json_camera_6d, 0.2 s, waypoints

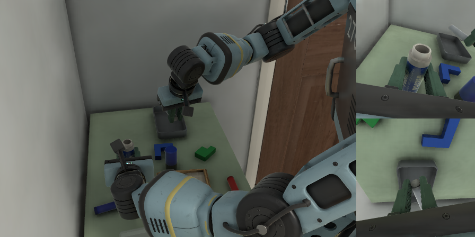R -8 -5 1003, -13 60 79, -91 24 -33, 16. L -129 90 909, -16 -34 93, 99 -9 13, 30. Base. Camera 1405, -1 -82 -57
{"right": {"position": [-0.008, -0.005, 1.003], "rotation": [0.389, 0.764, -0.515, -0.913, 0.242, -0.329], "gripper": 0.016}, "left": {"position": [-0.129, 0.090, 0.909], "rotation": [-0.041, -0.937, -0.347, 0.987, -0.093, 0.132], "gripper": 0.030}, "base": [0.000, 0.000, 0.000]}

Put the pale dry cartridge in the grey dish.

{"right": {"position": [-0.014, 0.009, 1.038], "rotation": [0.388, 0.763, -0.517, -0.913, 0.241, -0.330], "gripper": 0.000}, "left": {"position": [-0.129, 0.090, 0.910], "rotation": [-0.044, -0.937, -0.345, 0.987, -0.094, 0.130], "gripper": 0.000}, "base": [0.000, 0.000, 0.000]}
